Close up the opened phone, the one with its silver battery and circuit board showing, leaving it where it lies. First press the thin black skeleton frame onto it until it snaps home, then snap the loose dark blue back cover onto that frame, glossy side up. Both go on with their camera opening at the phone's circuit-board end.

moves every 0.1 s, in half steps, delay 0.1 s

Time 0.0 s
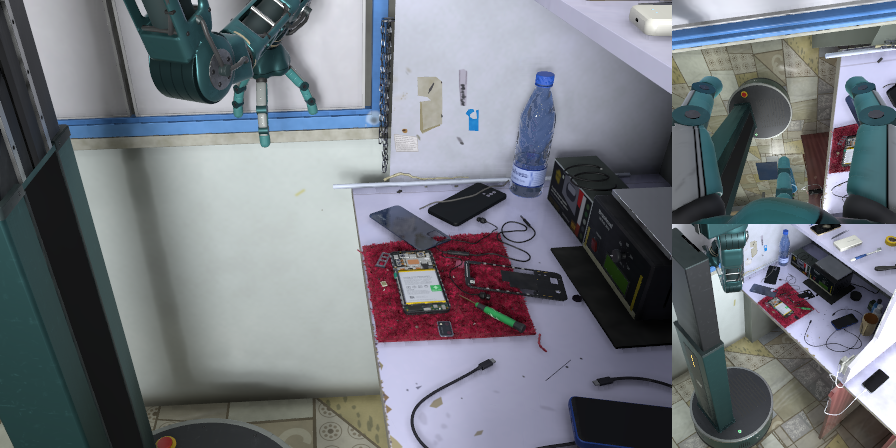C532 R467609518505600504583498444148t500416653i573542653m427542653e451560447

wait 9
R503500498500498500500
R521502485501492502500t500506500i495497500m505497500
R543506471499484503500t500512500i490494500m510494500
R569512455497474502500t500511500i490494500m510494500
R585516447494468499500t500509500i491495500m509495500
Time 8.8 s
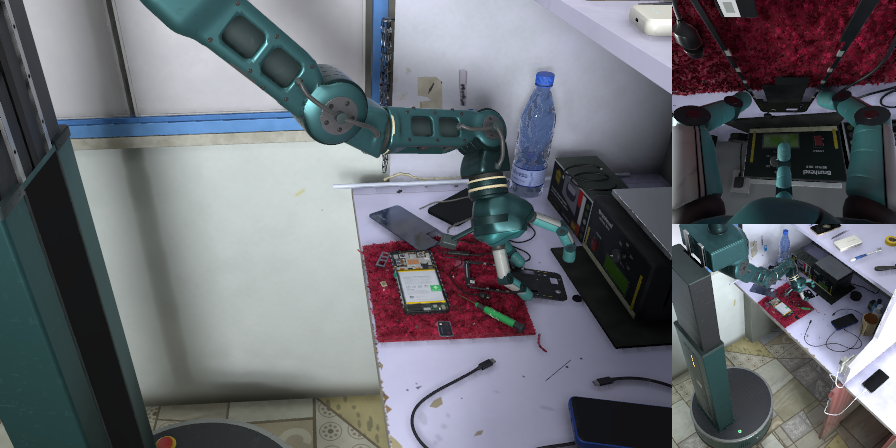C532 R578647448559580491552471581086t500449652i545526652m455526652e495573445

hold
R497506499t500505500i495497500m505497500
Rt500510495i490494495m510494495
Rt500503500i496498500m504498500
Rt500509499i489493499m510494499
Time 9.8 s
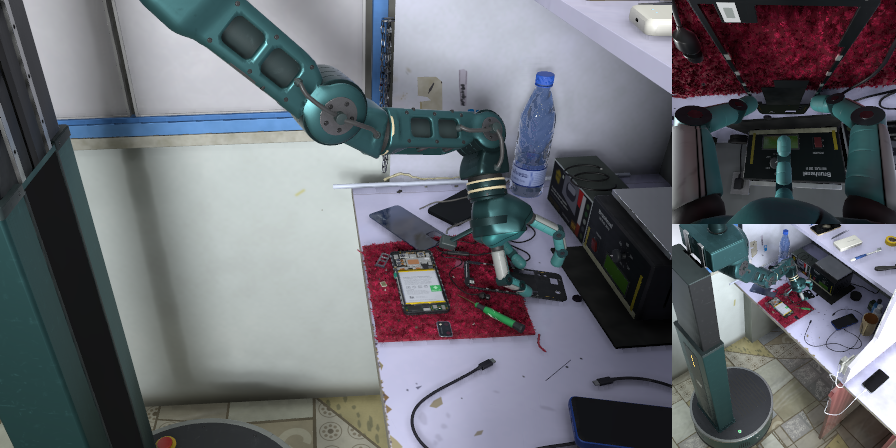C532 R578647448559581491552471580065t500457650i538522651m470517649e495574445

R500494500
R500488500
R500482500
R500478500
R500474500
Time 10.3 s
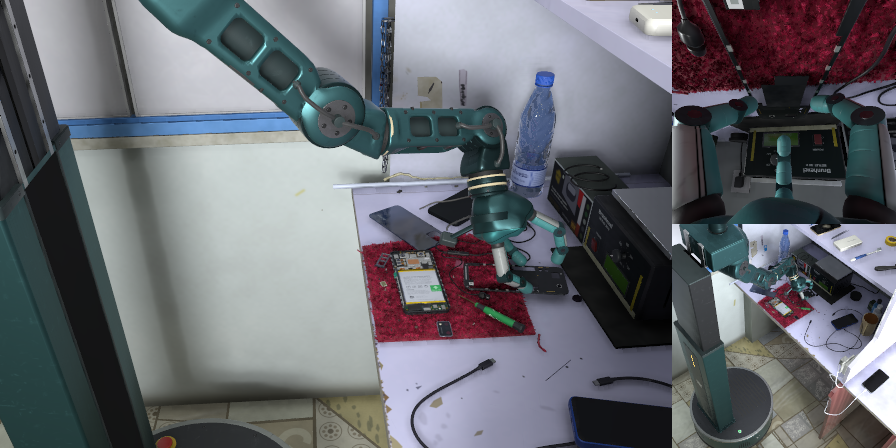C532 R578645448558581491552471580064t500457649i538522651m470517649e494575444

R502478499
R502488499
hold
hold
hold
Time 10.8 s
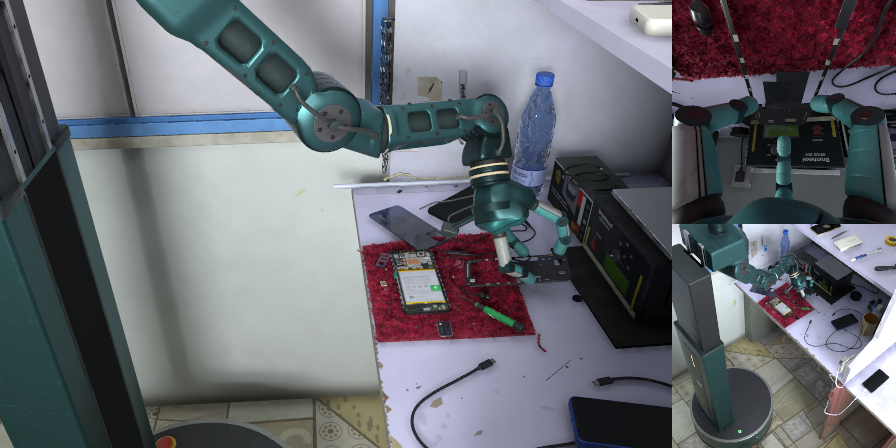C532 R578641448558581491552471580064t500458649i538522651m470517649e493576444

hold
R491498501500492500500
R483496503501482502500
R473496502499472503500
R467494504499466503500
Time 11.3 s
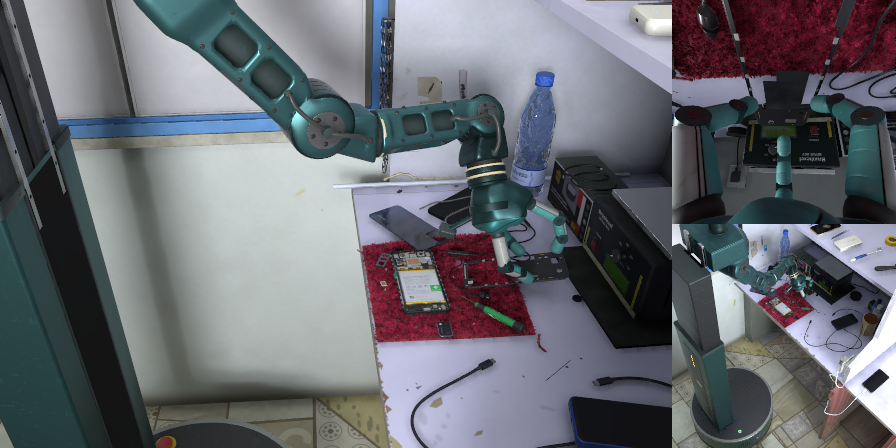C532 R576641448558581495547471583064t500458649i538522651m470517649e490579443

R464494503500462504500
R465496505500462504500
R468498506499462503500
R466498507499462503500
R465496505499462503500
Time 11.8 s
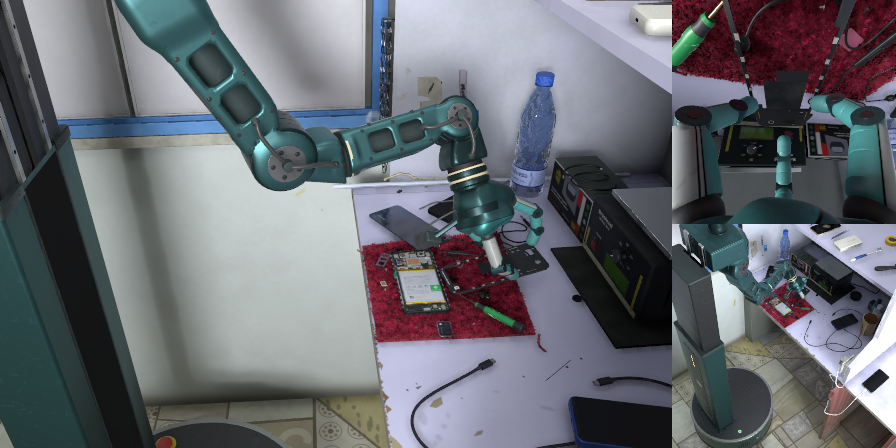C532 R567640450554583514518473594064t500458649i538522651m470517649e477587437

R465498505499462503500
R467500504499462503500
R468500506499464503500
R468498506499464503500
R466500507499462503500
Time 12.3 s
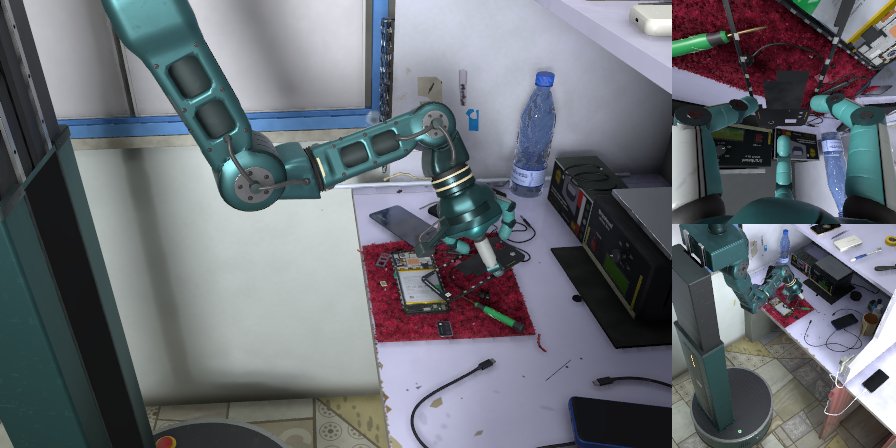C532 R558639452544585530486473595064t500458649i538522651m470517649e468592432

R465502505498462504500
R465500505498462504500
R468500506499462503500
R468502506498462501500
R466502507497462502500
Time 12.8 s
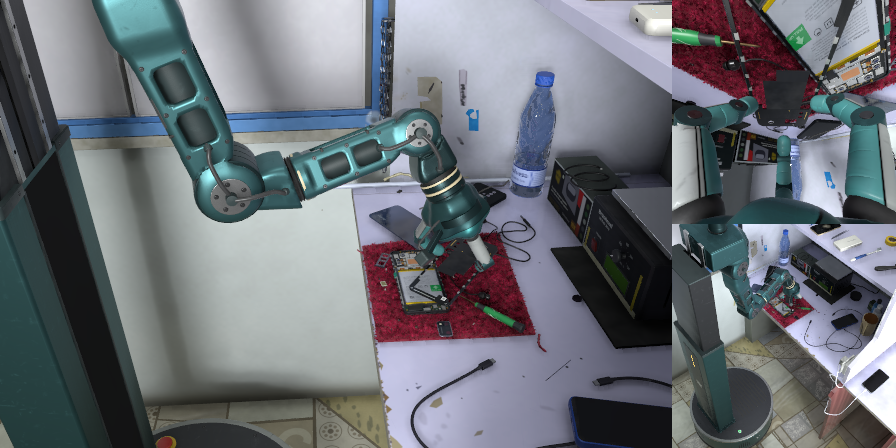C532 R549639454529586542455474585064t500458649i538522651m470517649e461594429

R466502507497462502500
R466504507497462502500
R468504506497462502500
R468504506498462501500
R466506507498462501500
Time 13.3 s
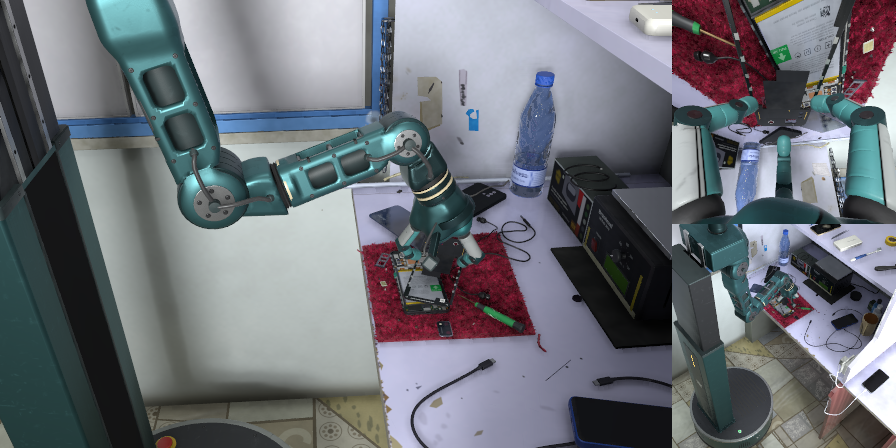C532 R540640456512588546428475565064t500458649i538522651m470517649e456595427

R468506508497462502500
R469506507497464502500
R475506506498472501500
R482504504498480501500
R489502502500490500500
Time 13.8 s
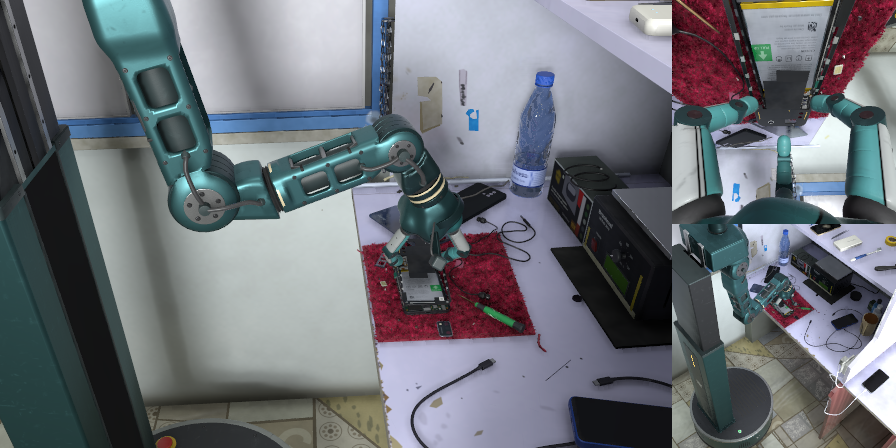C532 R531642458496589545412476540064t500458649i538522651m470517649e454596426

R496500500500496500500
R500500500
hold
hold
hold
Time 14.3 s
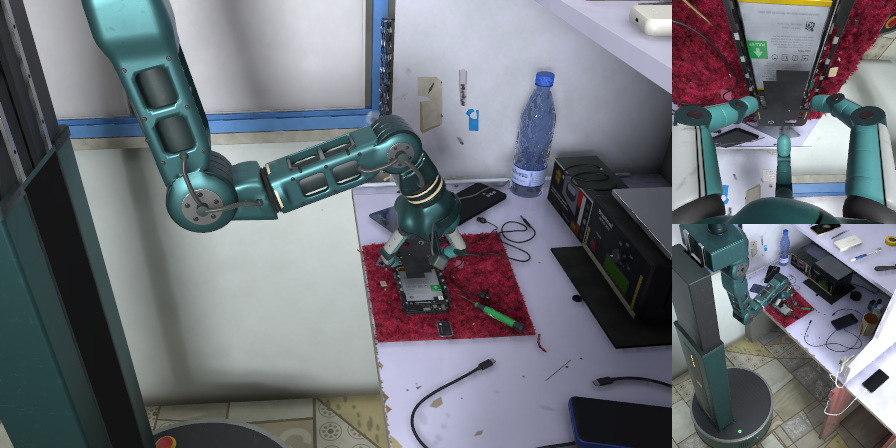C532 R530642458493589544410476535064t500458649i538522651m470517649e453596426

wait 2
R500502500497500499500
R500508500494500499500
R501512502490500499500
R501512502490500499500
R500510500
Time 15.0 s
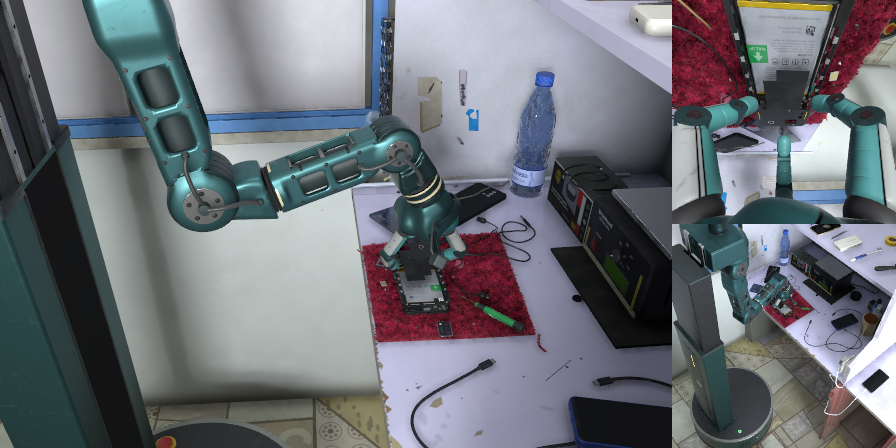C532 R530644458494592540410478537064t500458649i538522651m470517649e453596426

R500510500
R500510500
R502508499
R500506500
R500504500
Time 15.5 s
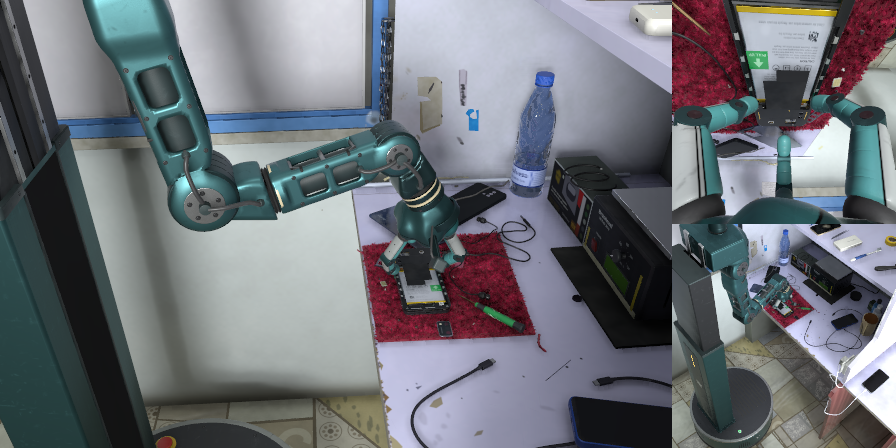C532 R530646458494592539410479537064t500458649i538522651m470517649e453596427

R500506500
R500506500
R500508500
R500510500
hold
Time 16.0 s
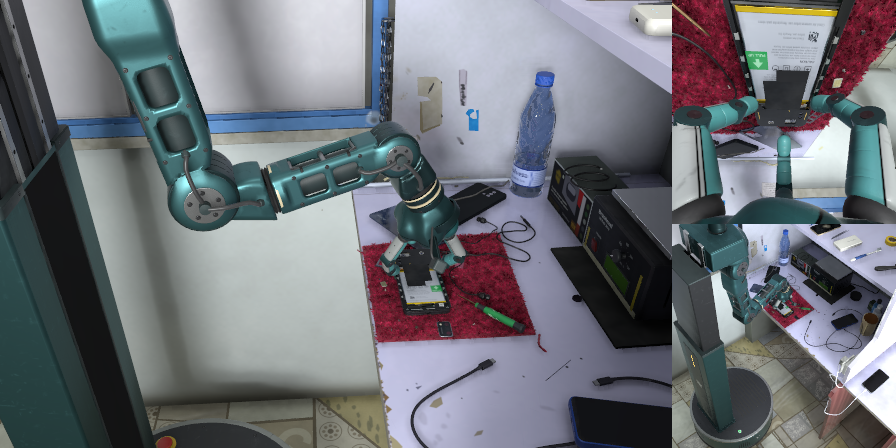C532 R530646458494592539410479537064t500458649i538522651m470517649e454595427

hold
R500502500
R499498498t500505499i493496498
R500498500t500501500i498499500
Rt500499501i500500501m500500501
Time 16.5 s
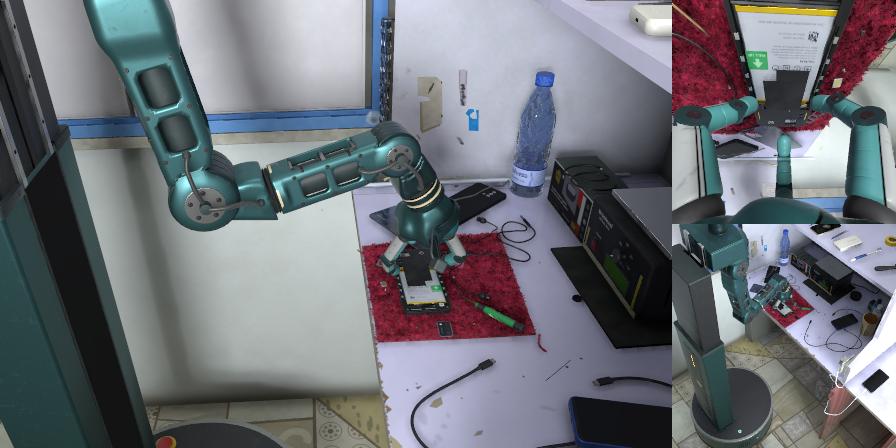C532 R530646458494592538410479537064t500457649i538522650m470517649e454596427

Rt500498502i501501502m499501502
Rt500497503i502501502m498501503
Rt500497502i503502501m497502502
Rt500493502i507504501m494503502
Rt500492501i508505501m492505501
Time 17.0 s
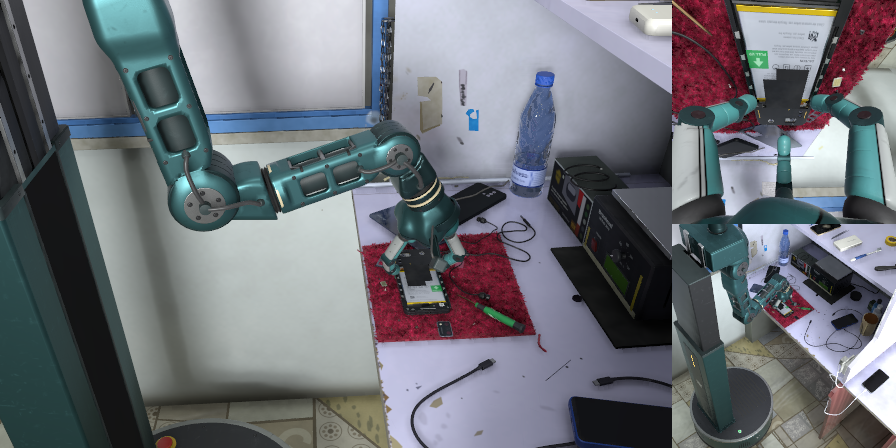C532 R530646458494592539409479537068t500455652i538522652m467519652e454596427

Rt500493501i509505501m492505501
R497502499t500498500m494504500
Rt500499500i501501500m494503500
R500492500t500498500i501500500m494503500
R500486500
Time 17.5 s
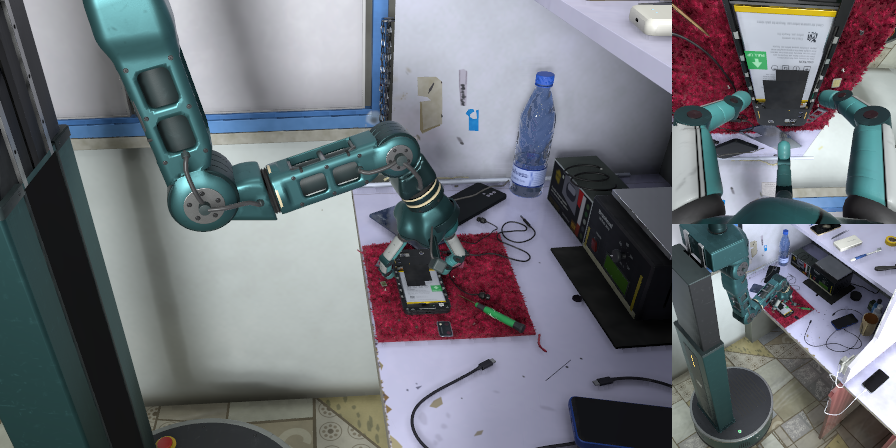C532 R530646458494592539410479537087t500448653i546527653m457525653e453596427

R500476500
R500470500
R501468502
R500472500
R500484500
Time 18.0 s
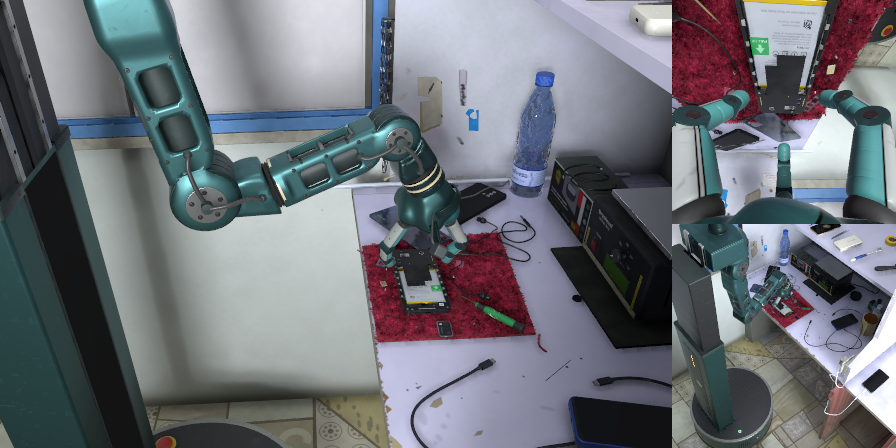C532 R530639458494592539409479537091t500446653i547527653m454527653e454595427

hold
hold
R500500500
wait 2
R501502502t500505500i496498500m505497500
R500504504t500511498i491495498m509495497
R499506510t500512496i490494496m510494495
R499506510t500511491i490494491m510494490
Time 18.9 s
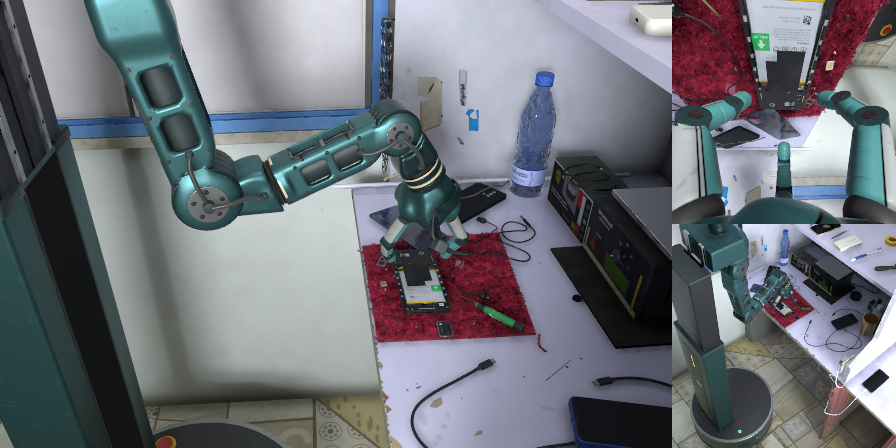C532 R530638458494592539409479537081t500451652i543525653m458524652e455595427

R499508510t500509490i493496492m505497493
R501508509t500504494i496498493m504498493
R501508509t500503495i496498493m503498494
R501506509
R499506510
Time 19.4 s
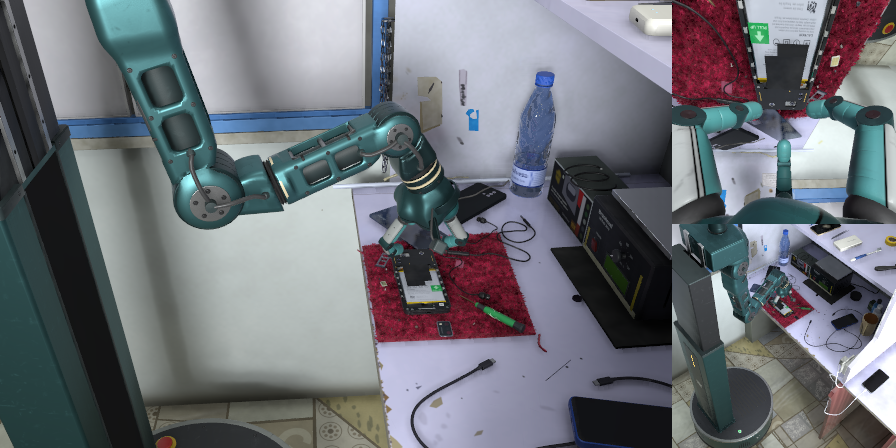C532 R530640461494592539410479537054t500464641i531518641m470518640e455595428

R499506510t500501500i499500500m501499500
R499508506t500501503i496498498m504498498
R499510503t500501500i500500499m500500499
R500512500t500501498i501500500m499500500
R500512500t500500497
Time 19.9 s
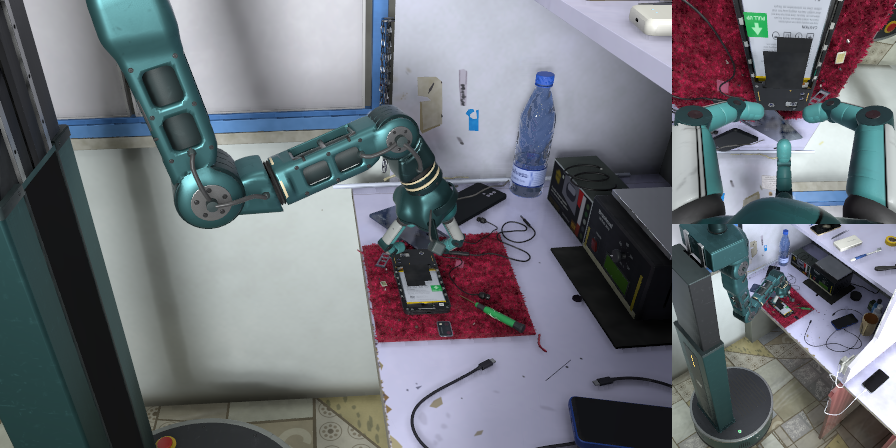C532 R530642463494592539410479537048t500466641i527516638m473516637e455595428

R500512500
R500510500
R500510500
R500508500
R500508500
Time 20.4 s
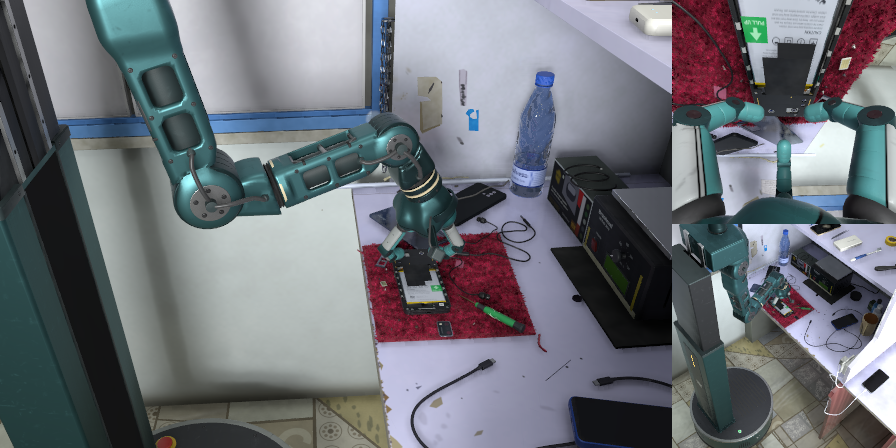C532 R530645463494592539409479537050t500467638i529517638m471516638e454595428

R500506500
R500506500
R500506500
R500506500
R499506498
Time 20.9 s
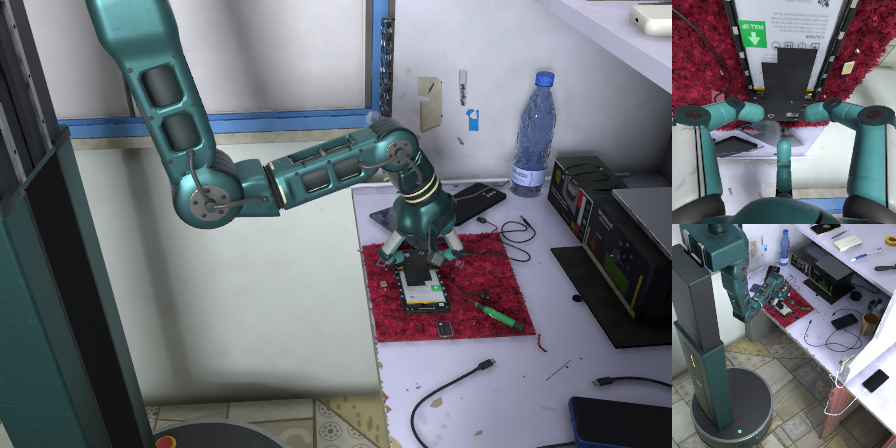C532 R530647463494592539409479537050t500467638i529517638m471516638e454595428

R499506498
R500506500
hold
hold
R500500500
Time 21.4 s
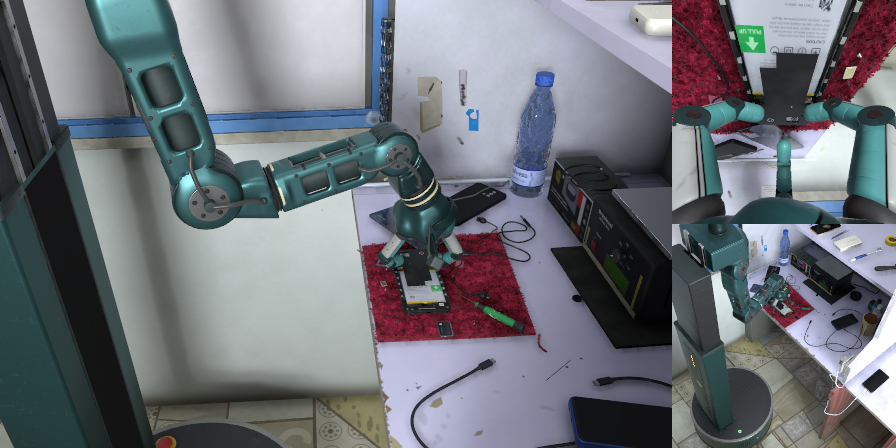C532 R530649463494592539410479537050t500467638i529517638m471516638e454595428

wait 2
R501502502
R500504504
R500506507
R499506506
R499506503
R498508501
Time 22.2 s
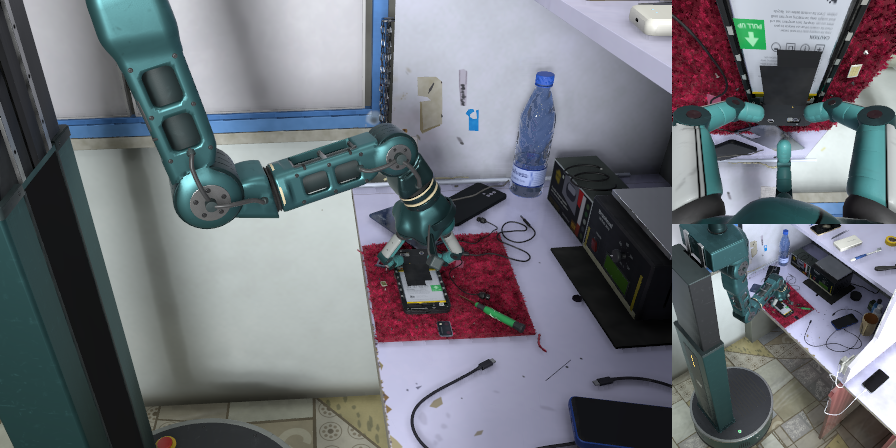C532 R530649464494592539409479537050t500467638i529517638m471516638e454595428

R497512499
R497514499
R497516499t500500501
R497518499
R500500500
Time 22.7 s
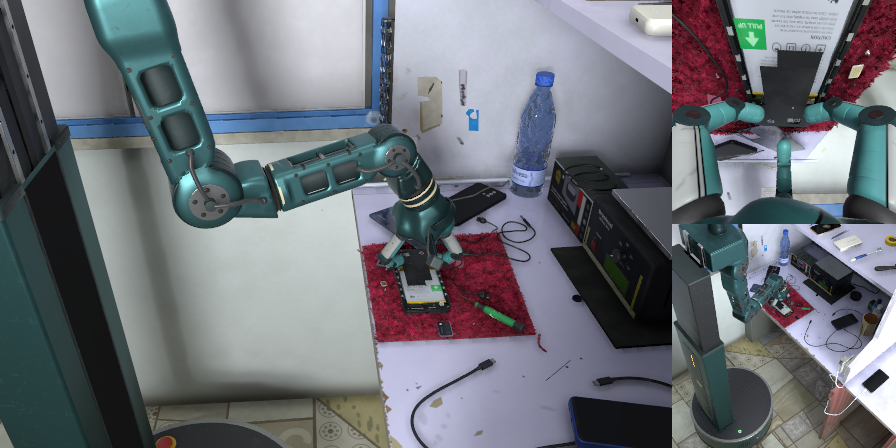C532 R530650464495592538409480537049t500467637i529516637m471516638e454595428

hold
hold
hold
Rt500499501
hold
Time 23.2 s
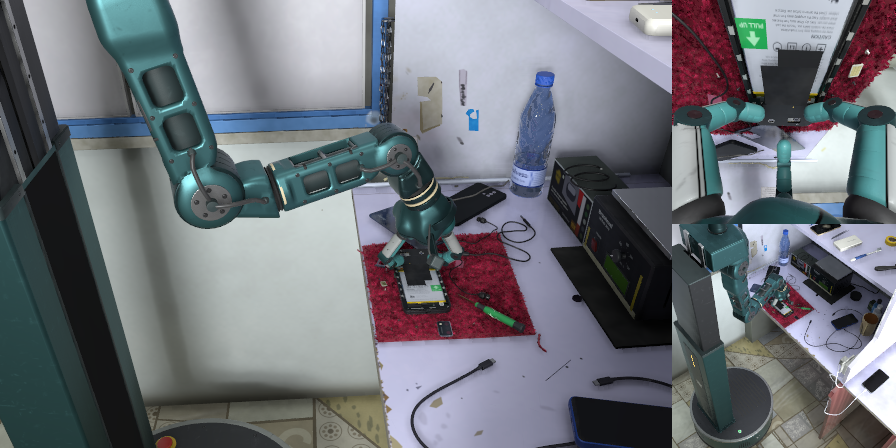C532 R530649464495592538409479537050t500467638i529517638m471516638e455595428

hold
R497498499t500499501
R497490499
R500480500
R500472500t500499501i501501502m498501502
R500468500t500495506i506504510m493504510
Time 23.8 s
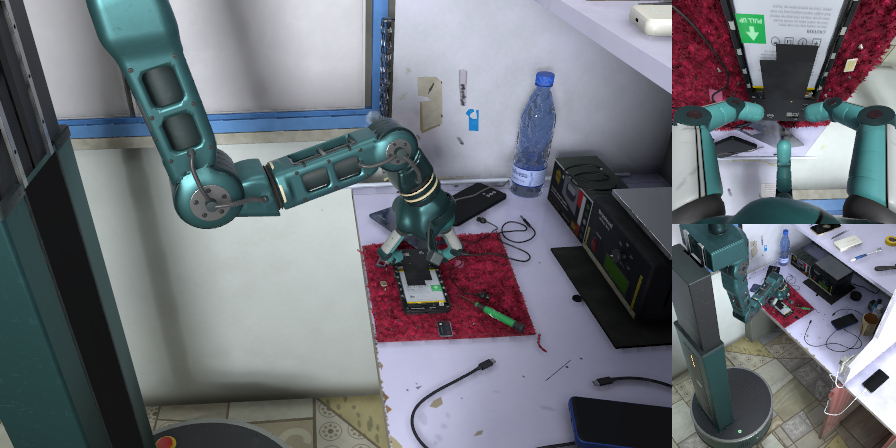C532 R530646464494592539409479537050t500466639i529517638m471517638e454595428

R500466500t500490513i508504513m492505513
R502468499t500486511i514508511m487508511
R500474500t500487506i512507505m489507505
R500484500
hold
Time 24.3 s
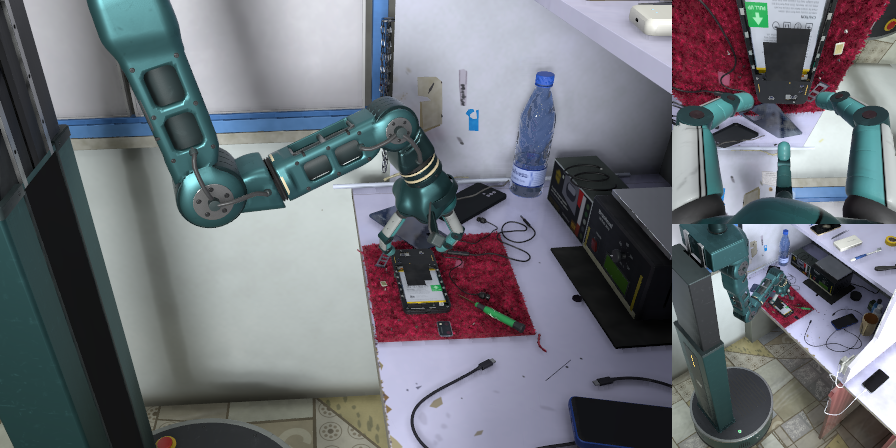C532 R530639464494592539410479537082t500452652i543525652m457525652e455595428

Rt500498500
Rt500498500
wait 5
Re500494500
R500502500e500486500
R500502500e497476499
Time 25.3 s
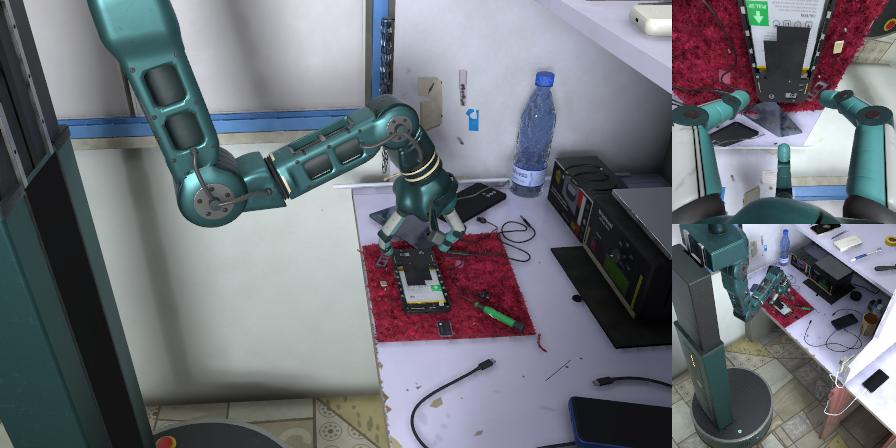C532 R530638464494592539409479537091t500446652i547527652m454527652e456595428

R500502500e497470499
Re497466499
Re497464499
Re497460499
Re497460499
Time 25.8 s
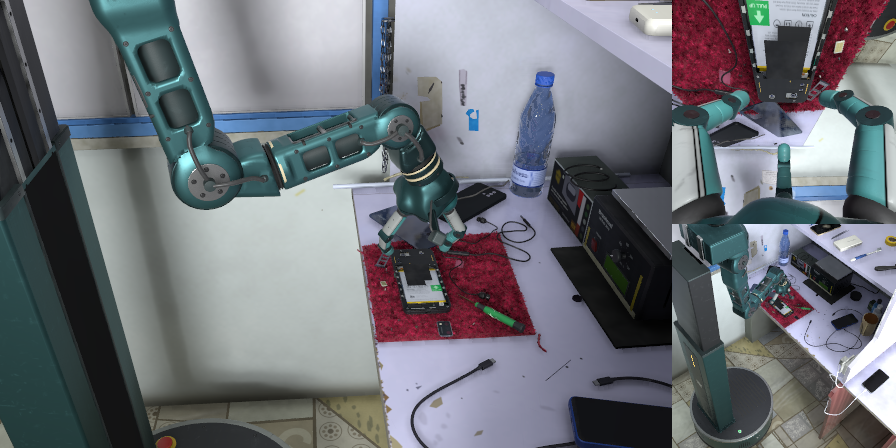C532 R530639464494592539410479537091t500446652i547527652m454527652e455587428

R500500500e500462500
R500500500500500500500e500466500
R500498500e500470500
Re500476500
hold
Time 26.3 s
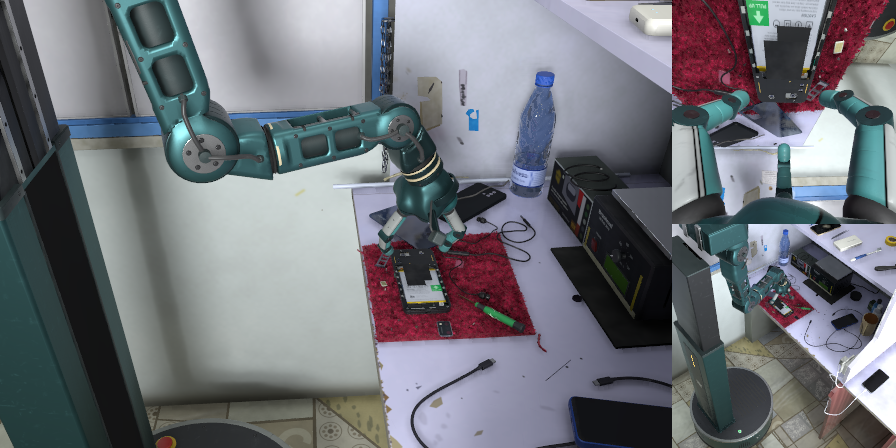C532 R530639464494592539409478537091t500446652i547527652m454527652e455577428

hold
hold
hold
hold
R499490517498492501500
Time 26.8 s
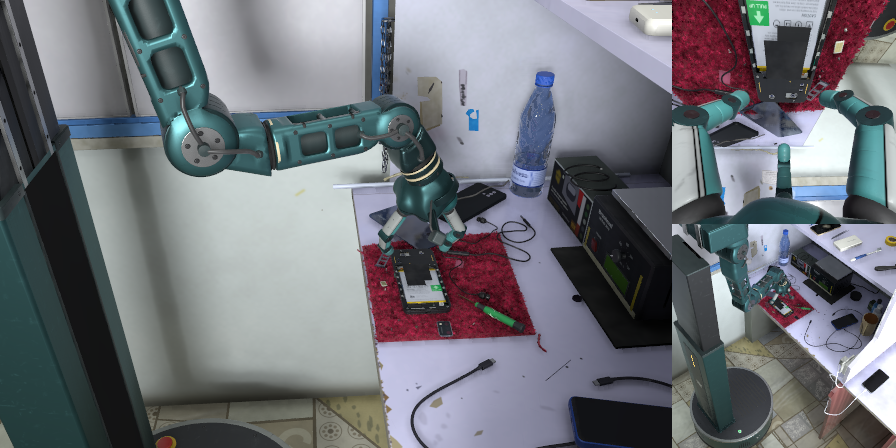C532 R530639464494592539409479537091t500446652i547527652m454527652e455576428

R499482536497484499500
R501482558497478499500
R497488570496472500500
R496496578496470500500
R498504577496468500500
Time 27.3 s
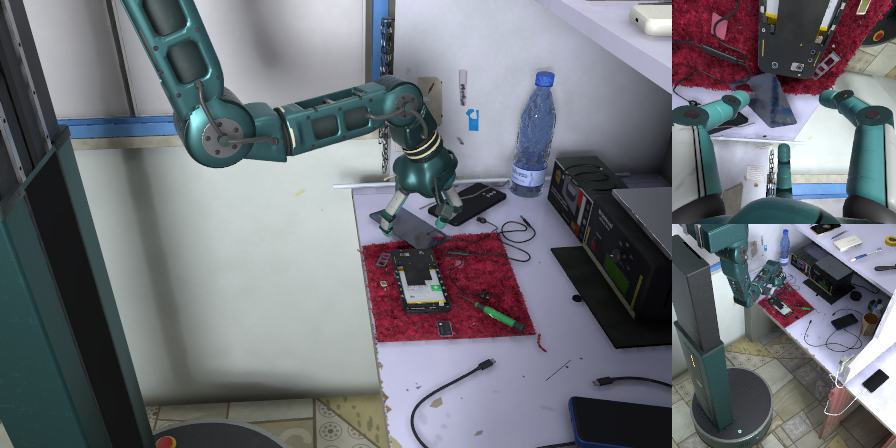C532 R529635476487593534404480520091t500446652i547527652m454527652e459575432

R499514578497468499500
R497522575496470498500
R496524559497478499500
R499522540499484498500
R500514519
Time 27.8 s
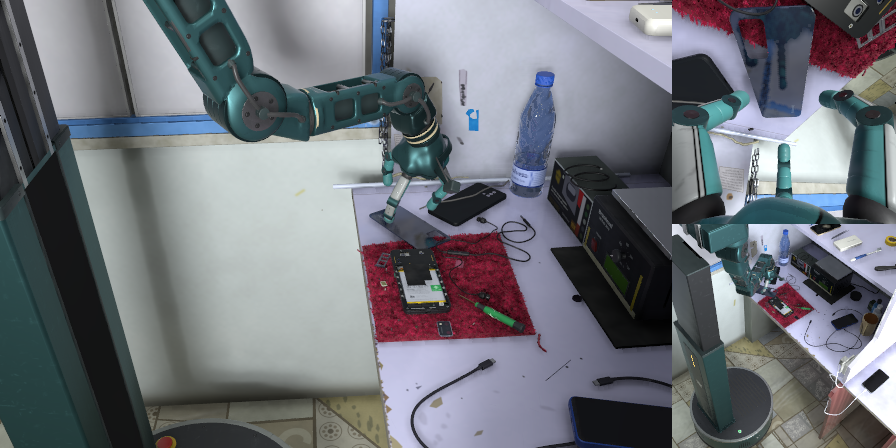C532 R528640494480594526402480497091t500446652i547527652m454527652e468571442

R499504506
R499500498500500500500
hold
hold
hold
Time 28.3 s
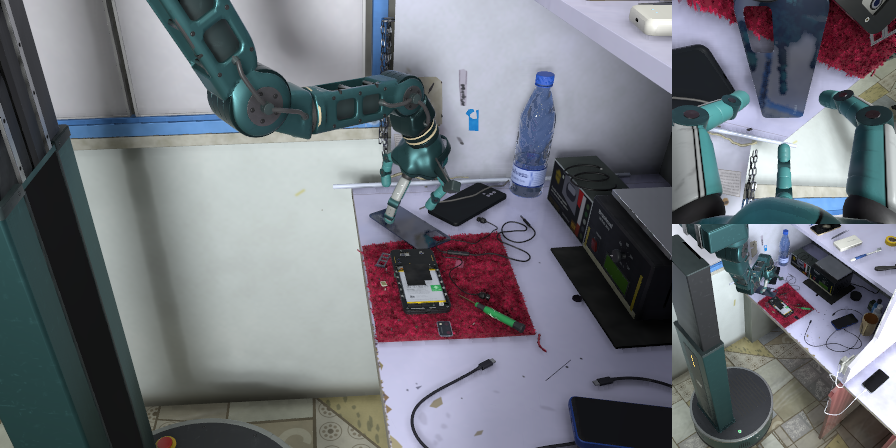C532 R528641496480595526402481494091t500446652i547527652m454527652e469570443

hold
hold
R501516502
R501532502503500501500
R501534502
R500524500
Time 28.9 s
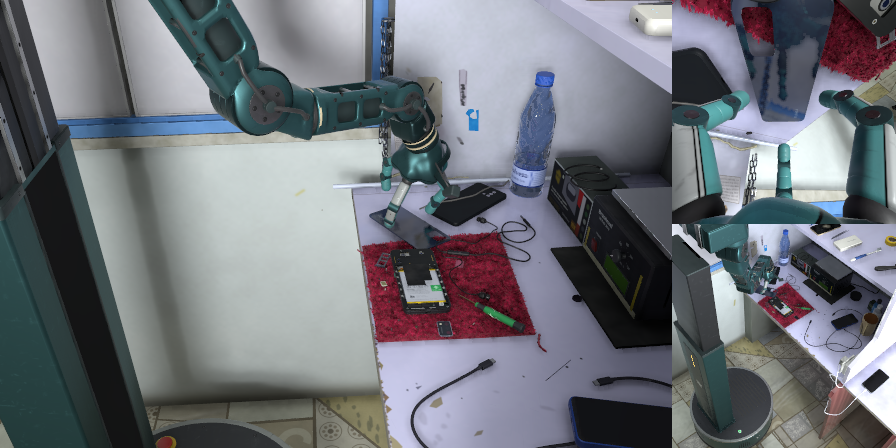C532 R528645496480594526402480494091t500446652i547527652m454527652e470569444

R500514500
R500510500
hold
R500502500
hold
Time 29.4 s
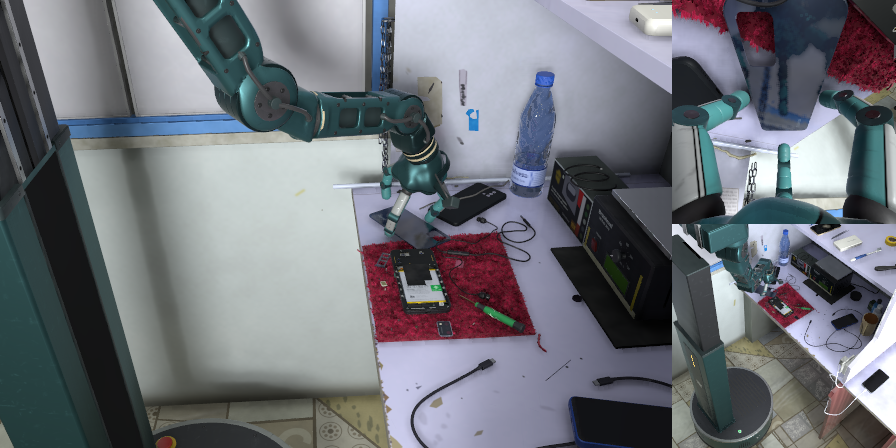C532 R529649496480594527402481494091t500447652i547527652m454527652e472569445

Rt500503500i497499500m503498500
Rt500509500i493496500m508496500
Rt500507499i497498500m503498500
Rt500503500i495497500m505497500
Rt500503500i492496500m505497500
Rt500504500
R500502500t500507500i491495499m506497499
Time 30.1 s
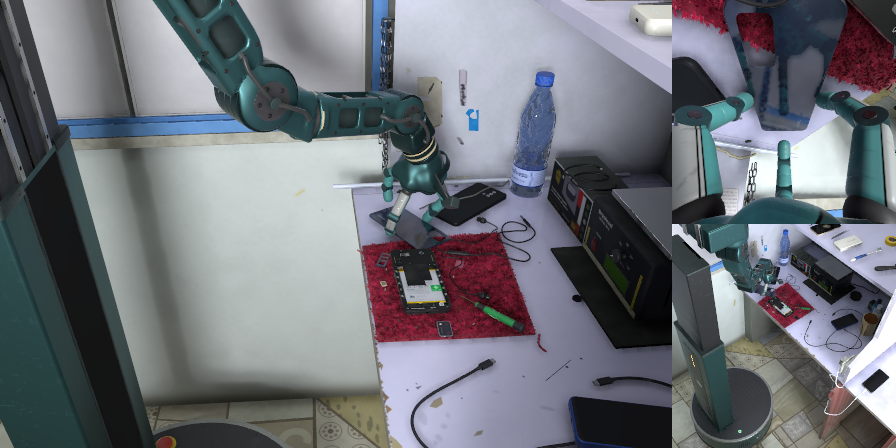C532 R528649496480594527402481494080t500451652i543525652m461523652e472569445

Rt500508499i491495499m505497499
R500502500
R499498498t500507499i492495499m503498500
R500494500t500506500i492495499m503498500
R500486500
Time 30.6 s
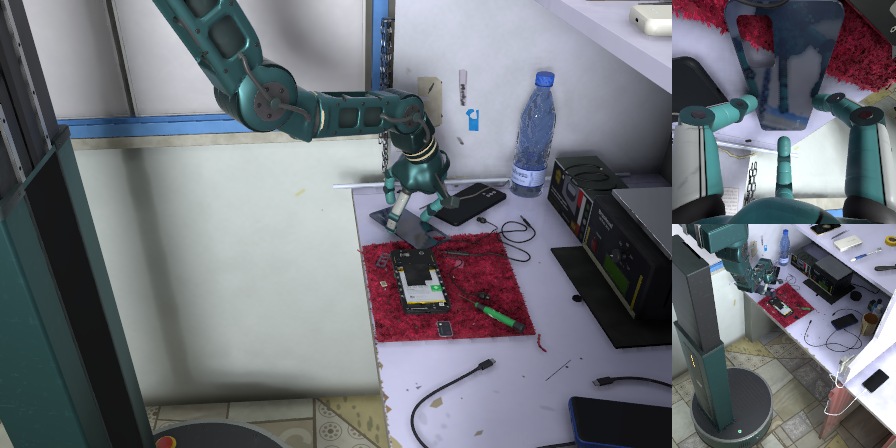C532 R528648496480594527402481494068t500456652i539523652m467519651e471569445

R500478500
R500474500
R500474500
R500484500
R500494500
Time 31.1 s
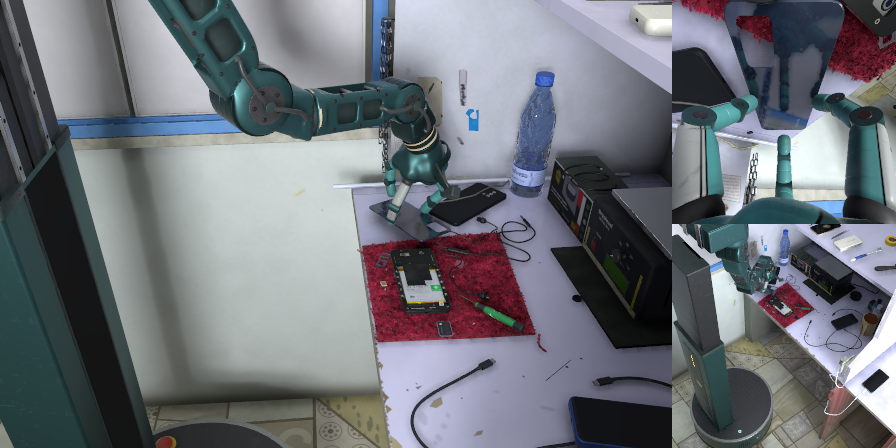C532 R528644496480594527402481494066t500456652i539523652m469518651e470570443

hold
hold
hold
hold
R500498496500510500500
